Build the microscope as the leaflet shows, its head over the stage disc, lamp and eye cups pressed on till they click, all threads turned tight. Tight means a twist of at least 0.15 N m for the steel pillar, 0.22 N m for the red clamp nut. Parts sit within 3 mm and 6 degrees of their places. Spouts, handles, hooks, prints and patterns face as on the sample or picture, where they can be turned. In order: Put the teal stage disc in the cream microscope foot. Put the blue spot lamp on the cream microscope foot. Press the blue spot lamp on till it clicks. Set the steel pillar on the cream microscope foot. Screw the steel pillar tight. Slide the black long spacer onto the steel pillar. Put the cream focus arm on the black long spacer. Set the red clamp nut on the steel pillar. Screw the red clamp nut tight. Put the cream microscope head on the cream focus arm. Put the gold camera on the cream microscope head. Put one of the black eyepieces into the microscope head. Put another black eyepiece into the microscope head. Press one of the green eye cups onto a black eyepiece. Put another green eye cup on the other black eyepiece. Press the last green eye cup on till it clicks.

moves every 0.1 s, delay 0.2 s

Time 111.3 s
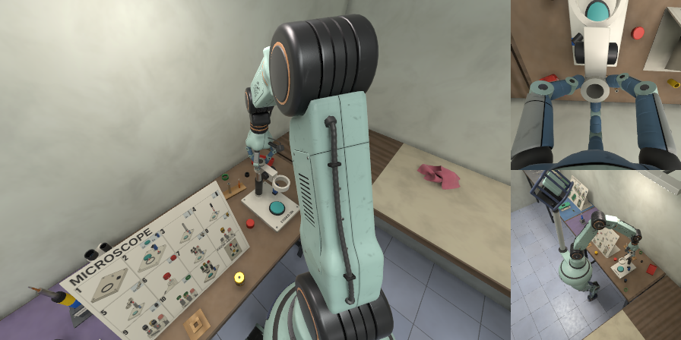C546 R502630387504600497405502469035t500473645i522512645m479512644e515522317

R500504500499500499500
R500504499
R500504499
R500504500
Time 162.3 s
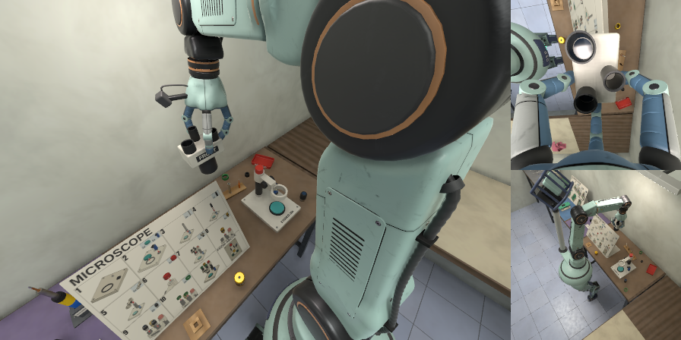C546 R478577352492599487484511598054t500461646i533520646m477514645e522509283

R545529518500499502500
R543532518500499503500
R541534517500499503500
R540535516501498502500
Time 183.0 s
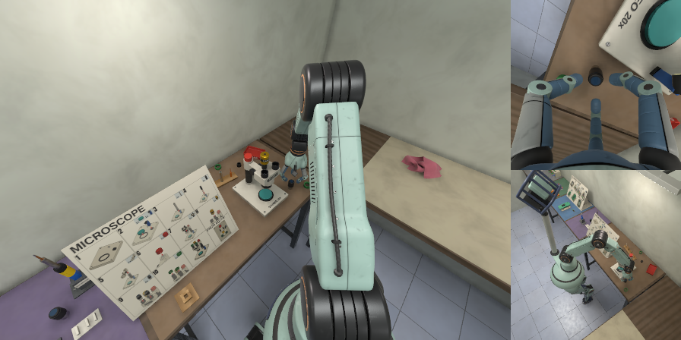C546 R541665399500600500426500567046t500469646i527515646m473516646e531540340

R500517500t500502499i497498499m503498499
R500519501t500503500i497499500m503498500
R500517500t500502499i497499499m503498499
R500511500t500506499i493496498m507496498
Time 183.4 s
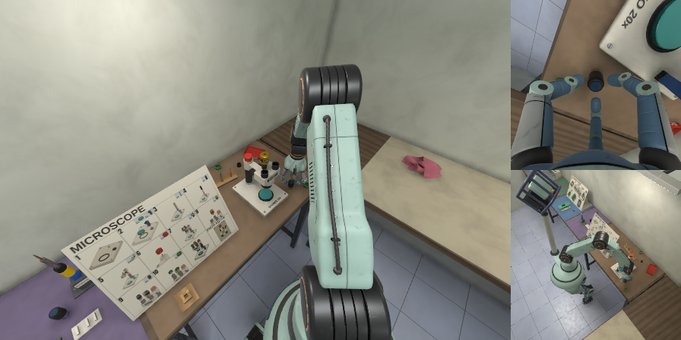C546 R541672399500600500426500567040t500472646i524514646m476514646e532544343

R500506500501501500500t500503501i498498501m503499501
Rt500502501i499499501m502499501
R500500500500500500500t500502501i499499502m501499502
Rt500504501i497498501m503498501
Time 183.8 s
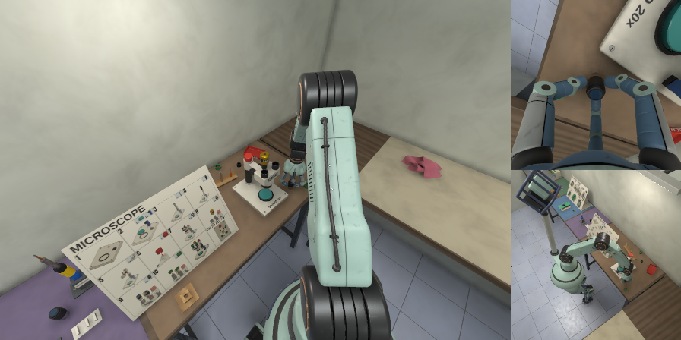C546 R541675399500600501426499567032t500476646i521512646m480512646e532545344

Rt500504500i496498500m504498500
Rt500505500i495497500m505497500
Rt500502499i498499499m502499499
Rt500505498i493496497m507496497
R500499500t500509496i488494494m512493494
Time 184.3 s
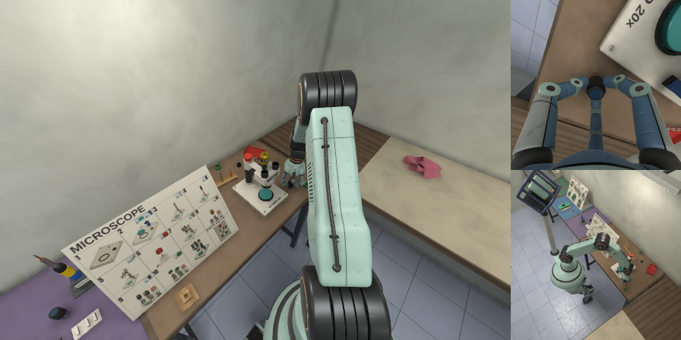C546 R541675399500600501426500567026t500479647i518510647m482511648e532545344

R500492500t500512495i486492492m515491492
R499482500500499500500
R499470499500497500500
R498459499500495500500i487493494
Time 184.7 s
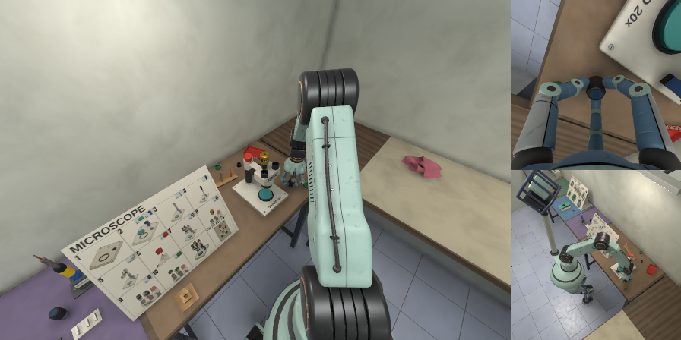C546 R540671399500600501426500567023t500480647i517510646m483510647e531543342

R497452498500492500500
R496449498500488500500
R495449497500486501500
R493450496499486501500
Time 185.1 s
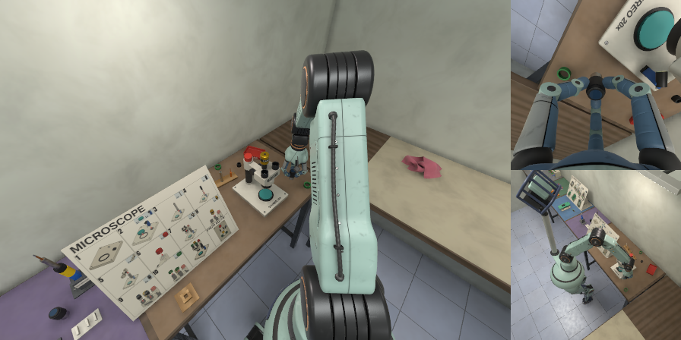C546 R539651398500600501418499557023t500480647i517510646m483510647e530532332

R488452494499485500500
R483457492500484499500
R479466490500483499500
R476475487499483500500
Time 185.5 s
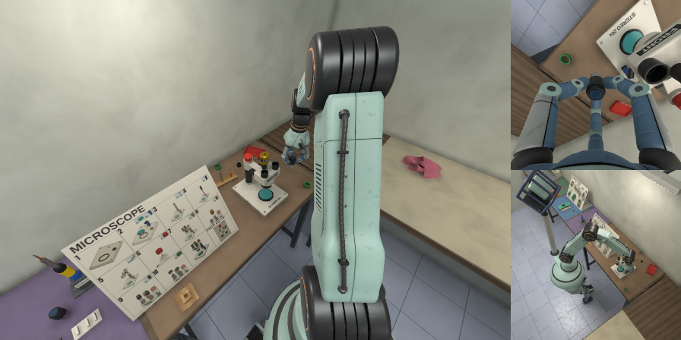C546 R533629395499600501406499534023t500480647i517510646m483510647e528524321

R474478486499484500500
R473478486500484500500
R478479488500486500500
R485483492500489500500
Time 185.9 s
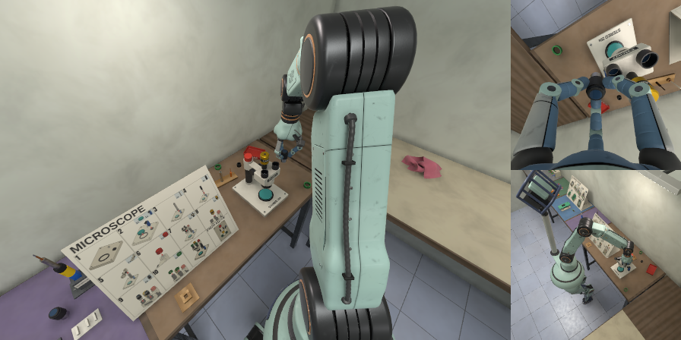C546 R523620390500600501401500513023t500480647i517510646m483510647e524519312

R491493496500492500500
R495505498500495501500
R498511499
R500512500
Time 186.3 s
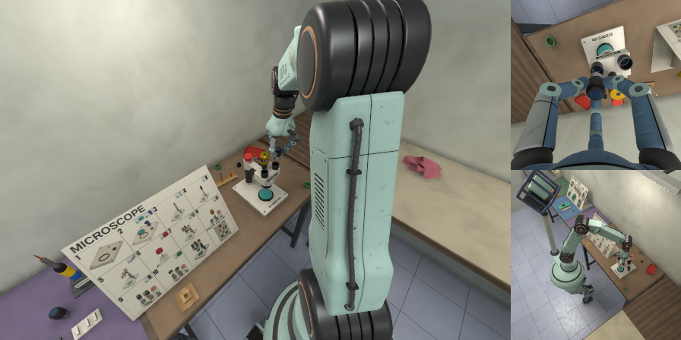C546 R519617388499600501400499500023t500480647i517510646m483510647e523517309

R500508500
R500503500
hold
hold
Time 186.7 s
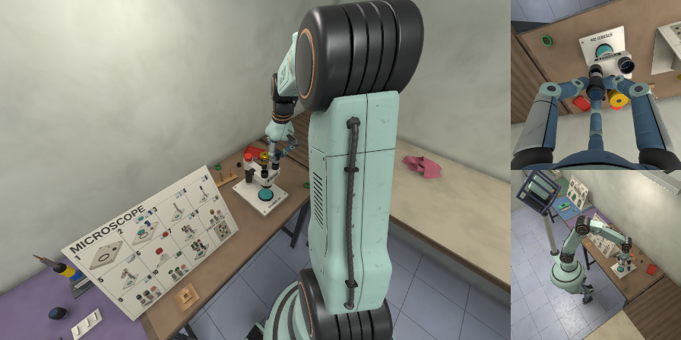C546 R519621388499600501400499500023t500480647i517510646m483510647e523518310

R500501500500500499500
R500502500
R500503500500500499500
R500504500500500499500
R499504500
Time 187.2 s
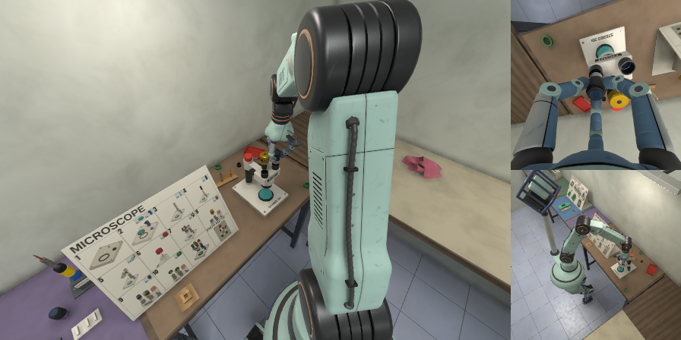C546 R519621388500600501400500500023t500480647i517510646m483510647e523518311

R499505501
R500505500
R500505500
R500505500
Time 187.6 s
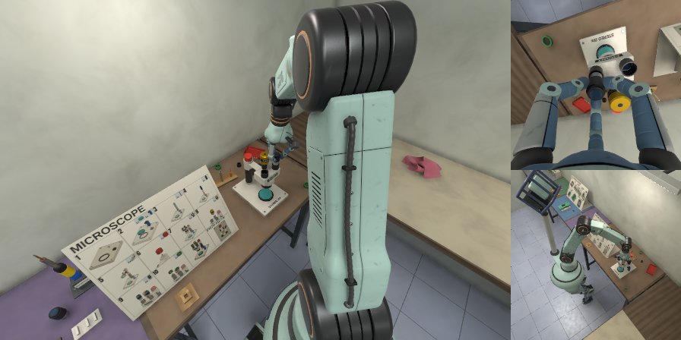C546 R518624388501600501400501500023t500480647i517510646m483510647e522519312

R500505500
R500505500
R500505500
R500505500
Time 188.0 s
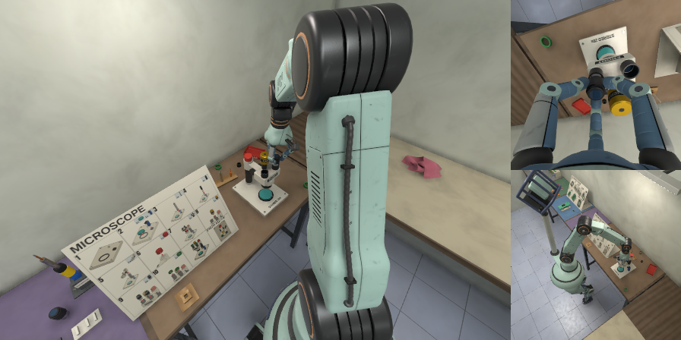C546 R518626388501600501400501500023t500480647i517510646m483510647e522519313

R500505500
R500505500
R500505500
R500504500
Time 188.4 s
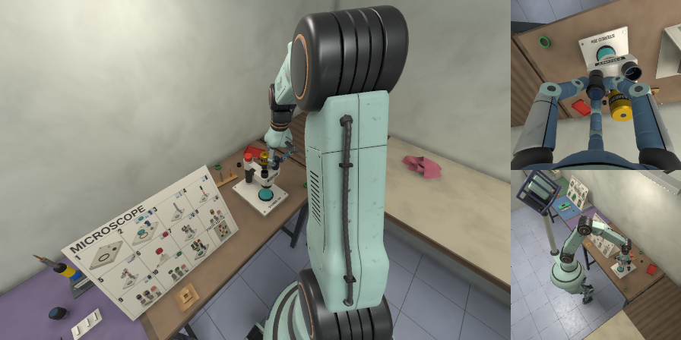C546 R519628388501600501400501500023t500480647i517510646m483510647e522520314

R500500500m513491493
hold
R500500500
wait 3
Rt500507497i492495497m509494496
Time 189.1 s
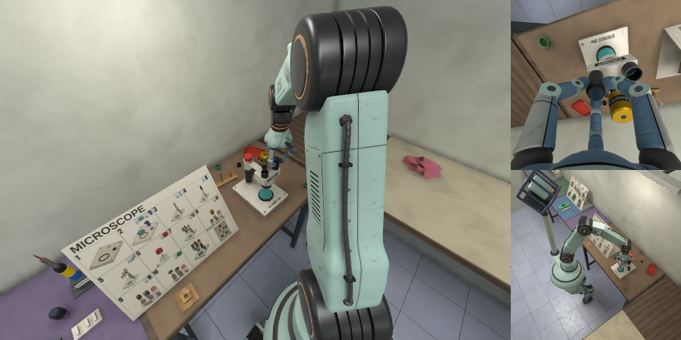C546 R519628388501600501400501500023t500480647i517510646m483510647e522520314

R500500500500501500500t500502499i498499499m502498499
Rt500498500i501501500m499501500
R500499500500499500500t500497500i503502500m497502500
R500492500t500494500i506503500m494503500
R499482499501500500500t500498500i502501500m498501500
R493472497504498500500t500492500i507504500m493504500
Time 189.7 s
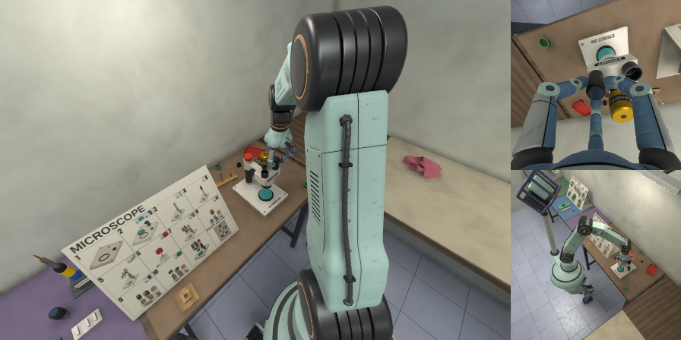C546 R518627388501600501400501500031t500476647i520512647m480512647e522519313

R485466494507495500500
R477467490511492501500
R472473488514491501500
R470476487515490502500
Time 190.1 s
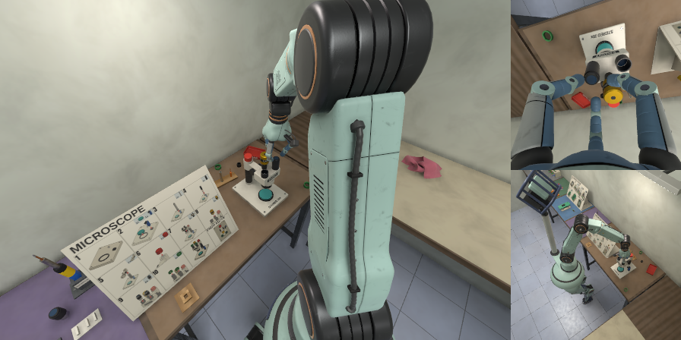C546 R514615386500600509400501495044t500469647i526515647m474515647e522514301

R469477486515489503500
R469479485515489503500
R469482484515489504500
R470485483514489505500
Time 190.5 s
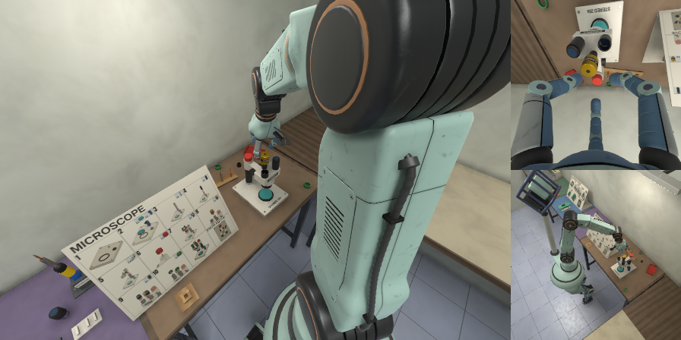C546 R499604381494594533403501478047t500468647i527515647m473516647e523509283

R469488482514489505500
R468491480514489505500
R468494477513488505500
R464497473511486505500
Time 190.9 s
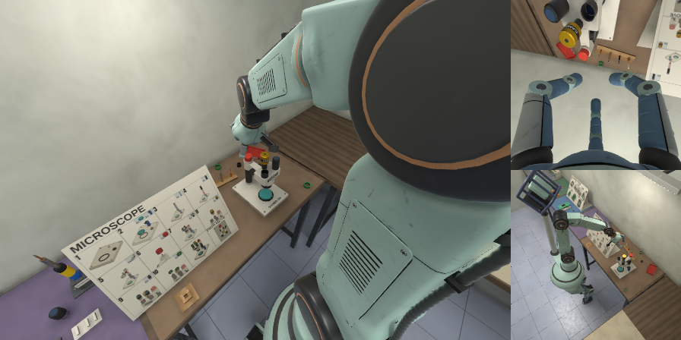C546 R485599373481584551407502462047t500468647i527515647m473516647e528507270

R460499470508484504500
R457500468505483503500
R456500467503483502500
R455500466501483501500
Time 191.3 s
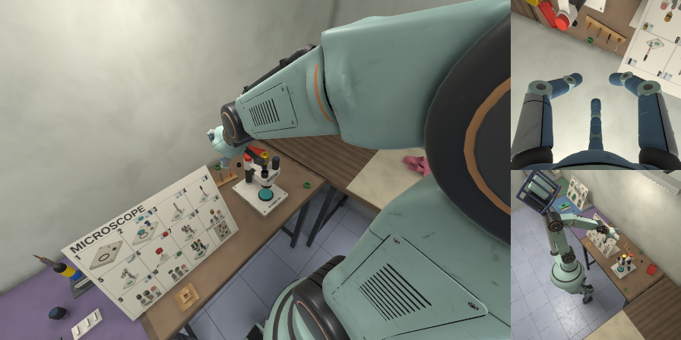C546 R471597363467576556416503446047t500468647i527515647m473516647e533507265

R455501466500483500500
R454501467499483500500
R454500466499484500500
R455500466500484500500
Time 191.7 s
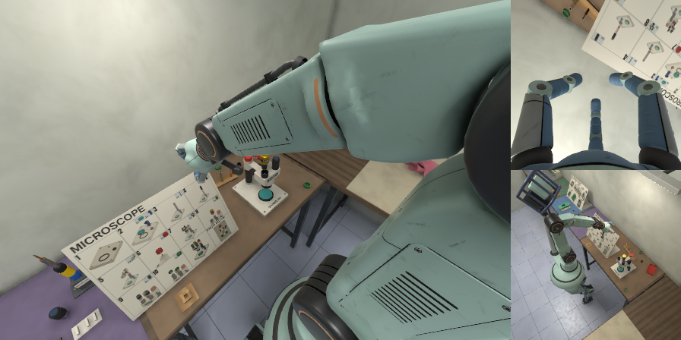C546 R449597348452575546434504425047t500468647i527515647m473516647e534507268

R455501466500484500500
R454501466500485500500
R454501466500485500500
R454501466500485500500
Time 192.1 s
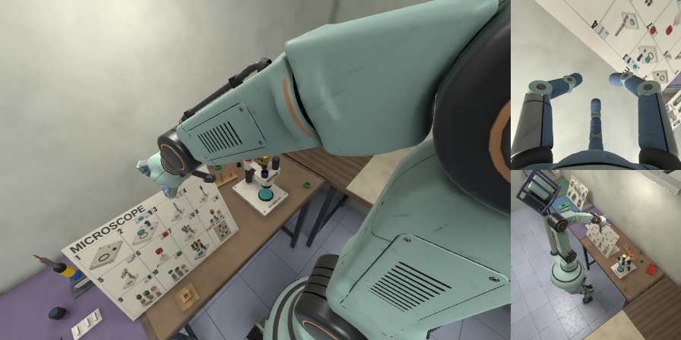C546 R432597335444575536450504413047t500468647i527515647m473516647e530507273

R455501466501486500500
R456500466501487500500
R456500466501487500500
R455501467501487500500
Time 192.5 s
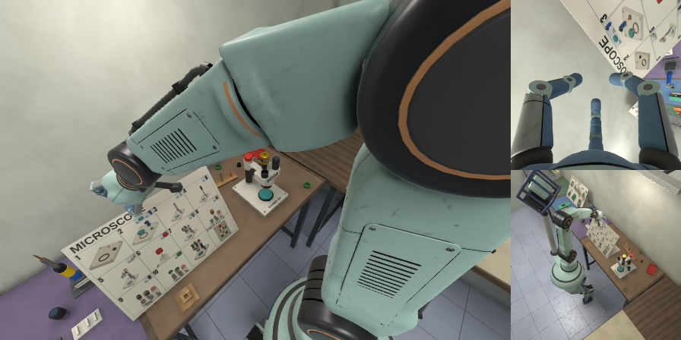C546 R413598321438574525469506405047t500468647i527515647m473516647e521509278

R454501467500488500500
R455501467500489499500
R456501467501489498500
R455501467501489496500
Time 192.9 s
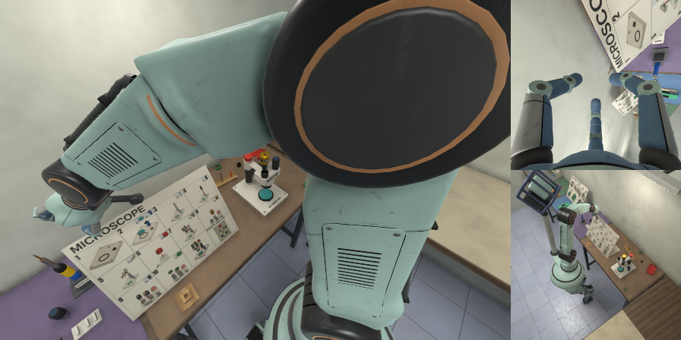C546 R391598305435575513489508401047t500468647i527515647m473516647e508512280

R455501467500489493500
R455505467500489490500
R456511468500490487500
R459521471501491485500
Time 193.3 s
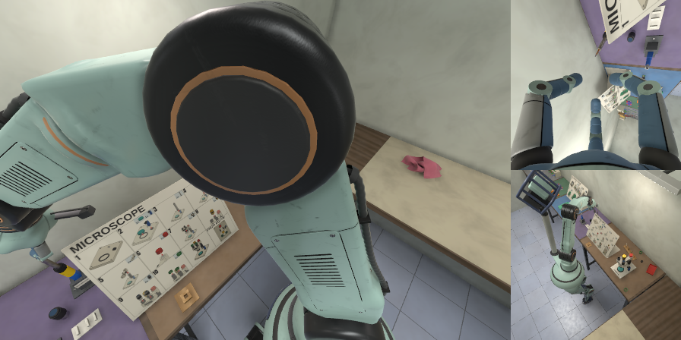C546 R375598293440580505504509400047t500468647i527515647m473516647e490519280

R463530474501491485500
R471539480501492485500
R479546486501494485500
R487551491502496486500
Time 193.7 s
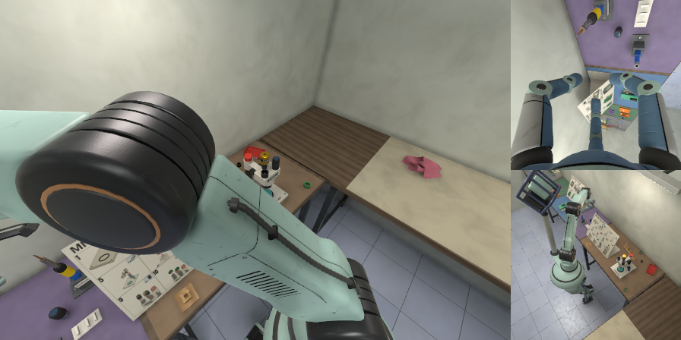C546 R357611280463593499521507402047t500468647i527515647m473516647e466536277

R493553496502497488500
R496555499501497488500
R498555501501497489500
R499555500501498489500
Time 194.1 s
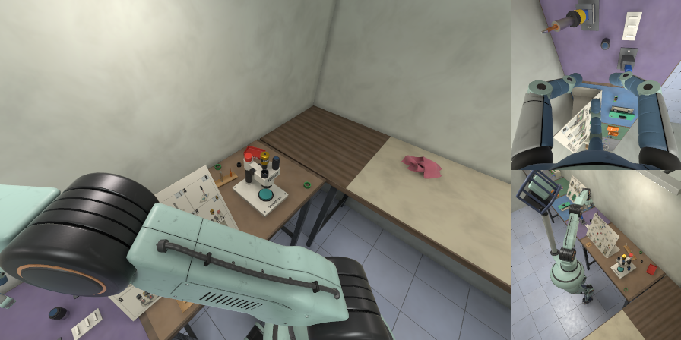C546 R354631277480598499527505404047t500468647i527515647m473516647e450557275

R499553500501498489500
R499548500501499491500
R500541500501500495500
R500528500500500498500
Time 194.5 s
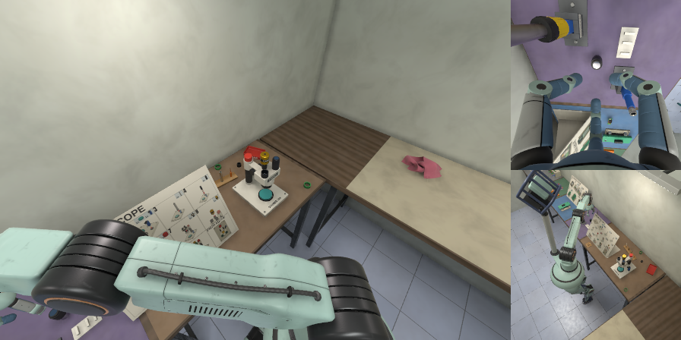C546 R354654277497600500530501405047t500468647i527515647m473516647e441583274

R500517500
R499509500
hold
R500500500
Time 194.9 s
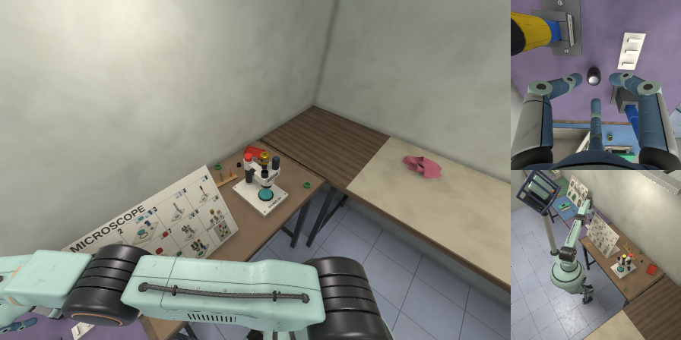C546 R354665277501600500530500405047t500468647i527515647m473516647e440592274

hold
hold
hold
R498505500
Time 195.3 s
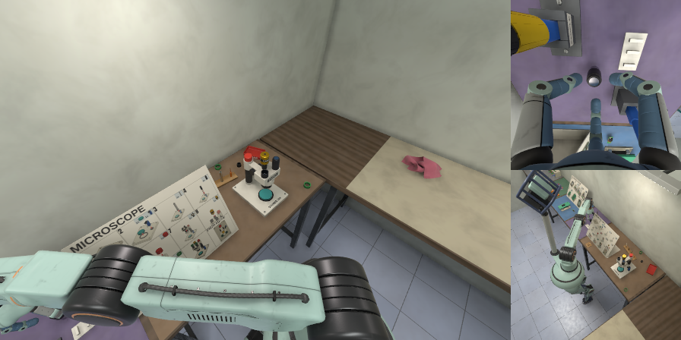C546 R354665278500600500530500405047t500468647i527515647m473516647e440591274

R497510500t500505500i496498500m504498500
R497516501t500504499i495498499m505497499
R499520501t500504500i497498500m503498500
R500518500t500504499i496498499m505497498
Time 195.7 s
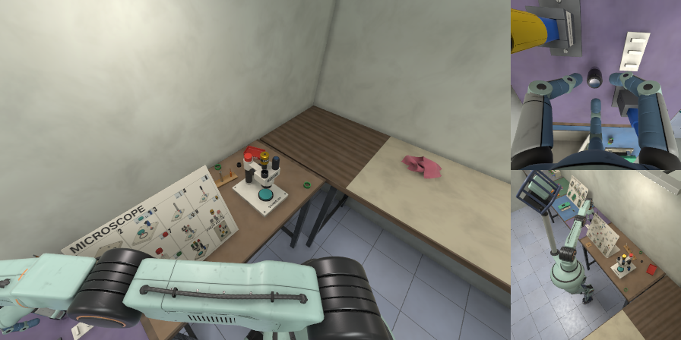C546 R353669278500600500530500405041t500472647i525514646m475514647e439599273

R500512500t500504500i497498500m504498500
R499506500t500504500i497498500
Rt500504501i497498501m503499501
Rt500504500i497498500m503498500
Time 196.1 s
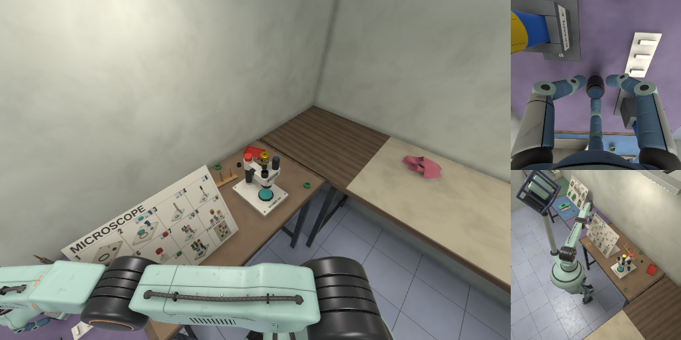C546 R353675278500600500530500405032t500476646i522512646m479512646e439604273

Rt500505500i496498500m504498500
Rt500505500i496498500m504497500
Rt500502499i498499499m502498499
Rt500505497i493496496m507495496
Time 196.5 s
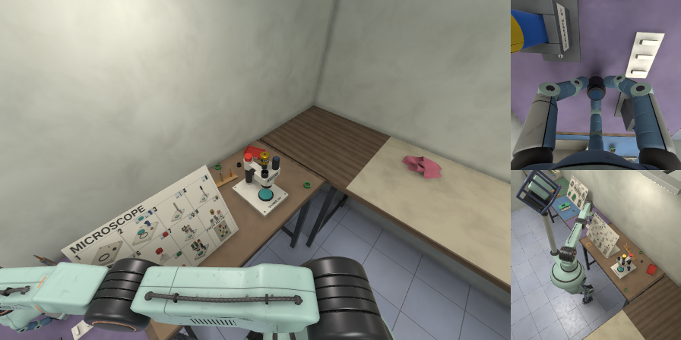C546 R353675278500600500530500405026t500480647i519511647m482511647e439605273

Rt500509495i488493493m512492493
R500498500t500511495i487492493m514492492
R500490500m513493493
R500480500500499501500
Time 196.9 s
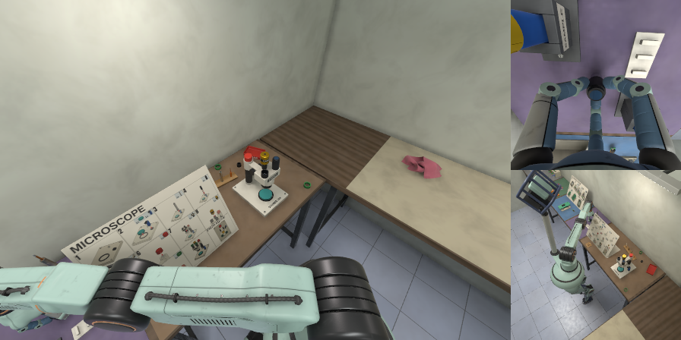C546 R353675278500600500530500405023t500481646i517510646m483510646e439605273

R500468500500499503500i488493494
R501456500500500505500
R502449500500501507500
R502445500499501510500
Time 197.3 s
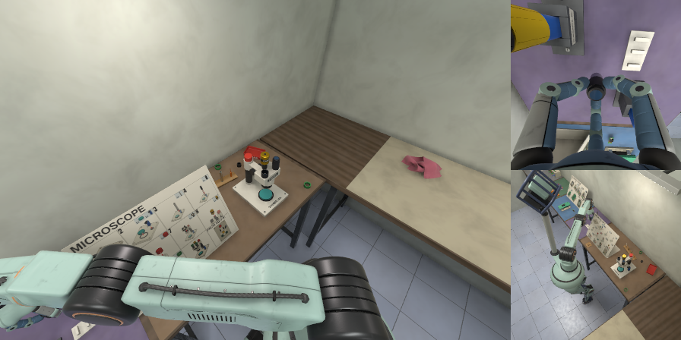C546 R353662278496600500531501405023t500481646i518510646m483510646e441584274

R501444500499501511500
R502445500499501511500
R501444500499501511500
R502444500498502512500
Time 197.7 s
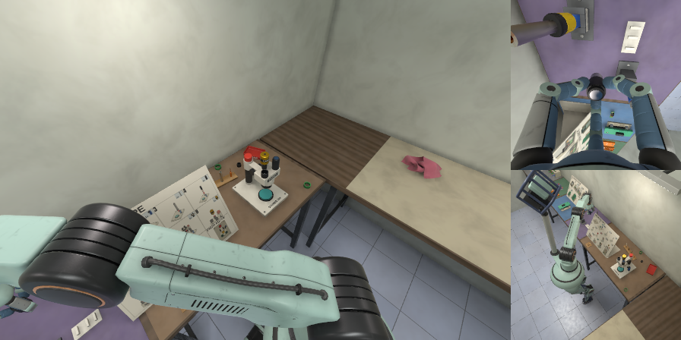C546 R353635278478598499529506404023t500481646i518510646m483510646e450558275

R505445502498502512500
R508446505499502513500
R515448509499503514500
R523453514499505515500
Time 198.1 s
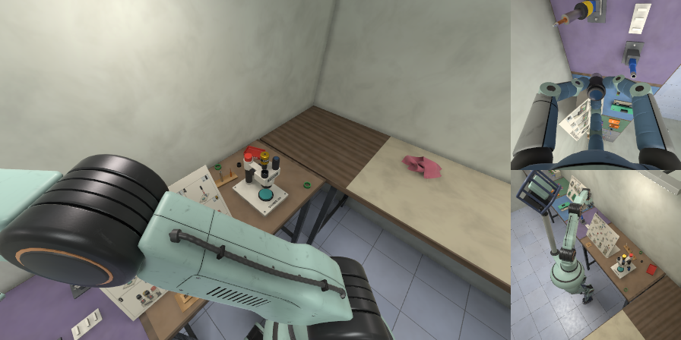C546 R355612279460591498524509403023t500481646i518510646m483510646e463539277

R533461520499506515500
R540471525499507515500
R544483528499508513500
R546492529499509511500
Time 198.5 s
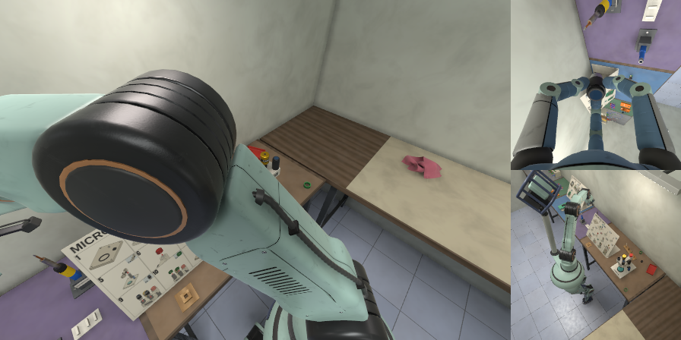C546 R369596288440580502512512402023t500481646i518510646m483510646e486521279

R546498530500509508500
R546500531500509504500
R546501531500509501500
R546500530499509500500
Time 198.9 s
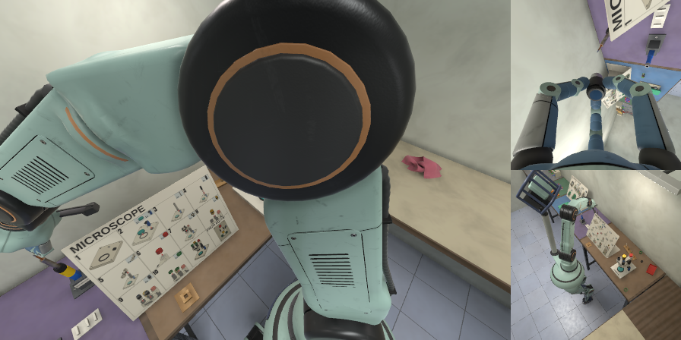C546 R387595299432573509500512401023t500481646i518510646m483510646e506512280

R546500530499510499500
R546500531499511499500
R545501531500511499500
R546501531500512498500
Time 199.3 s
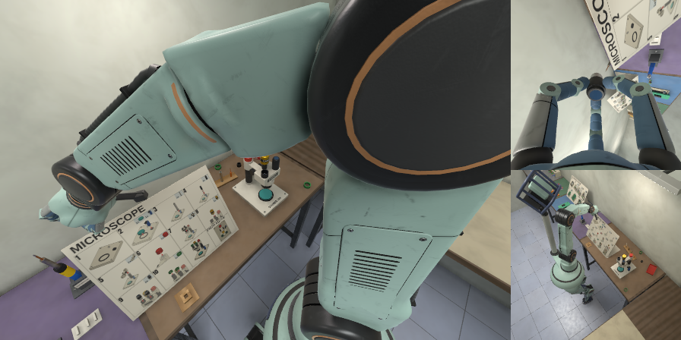C546 R409595314434573519483510402023t500481646i518510646m483510646e521508278

R546501531499513498500
R546501532499513499500
R546502532500514499500
R546503532500515498500
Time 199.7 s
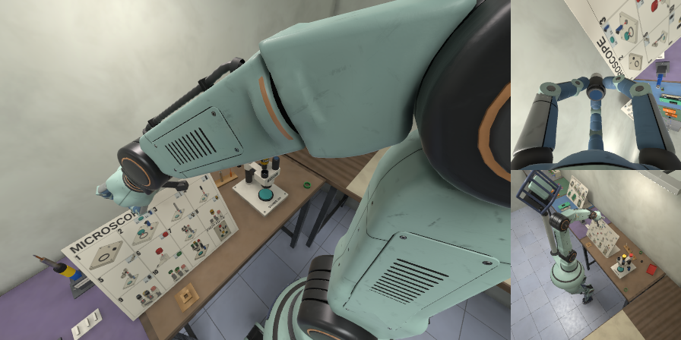C546 R427595325438573529468510406023t500481646i518510646m483510646e533507272

R545505532499515498500
R546507532498515497500
R546508532497516496500
R545509532496516495500
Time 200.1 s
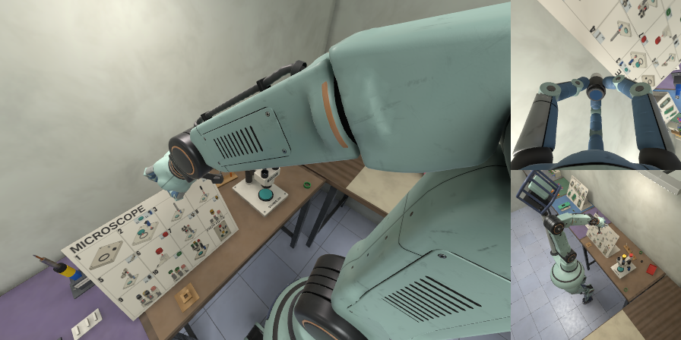C546 R449598339449575541446509416023t500481646i518510646m483510646e539507266

R544510532494516493500
R543511532492516492500
R541511530491515491500
R537510528490514491500
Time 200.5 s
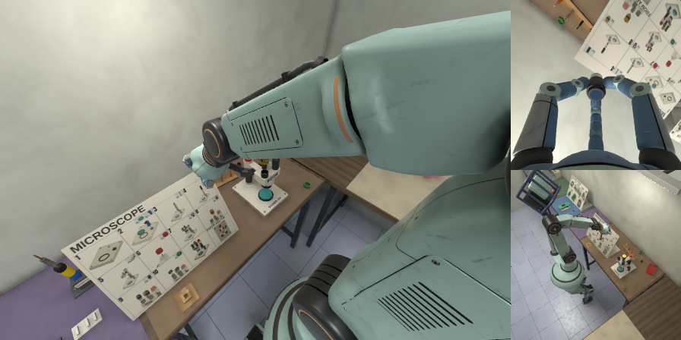C546 R466602350463582544431507428023t500481646i518510646m483510646e536507264

R535510526488514491500
R533510525487513491500
R532510524487512492500
R532510524486513493500
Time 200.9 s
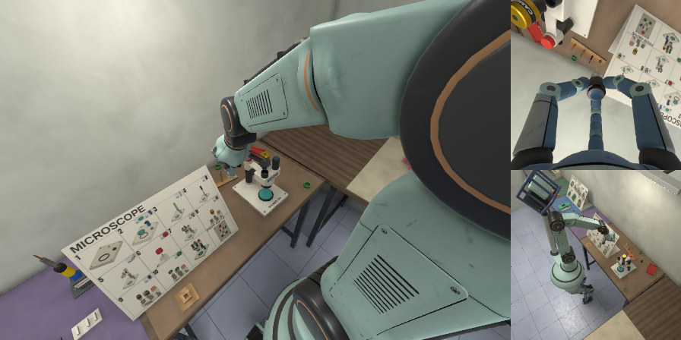C546 R482606361481592534419505442023t500481646i518510646m483510646e528507271

R532510524486513494500
R532510524486512494500
R531510523487511495500
R529511522487510496500i489492494m512493494
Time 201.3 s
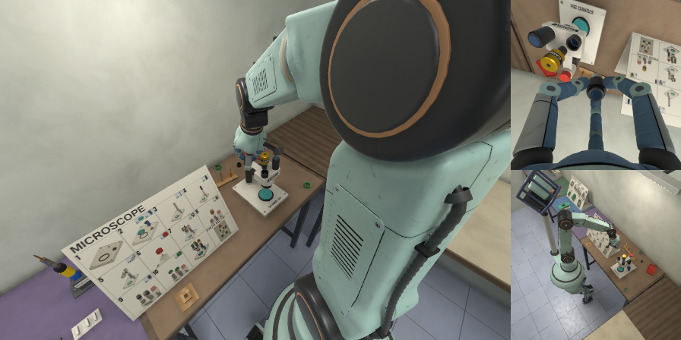C546 R496610370494599516410502457023t500481646i518510646m483510646e522509286

R523516517490508497500
R516521512493506498500
R508519506
R503515502499501499500t500508497i492495497m507495497
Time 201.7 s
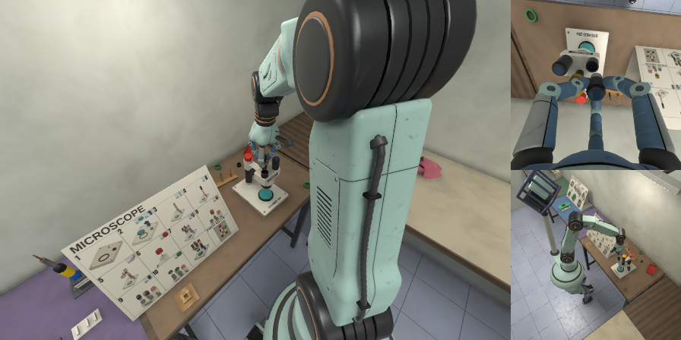C546 R507617377499600501405499468023t500480646i518509646m483510646e520514301

R500509500
hold
hold
hold
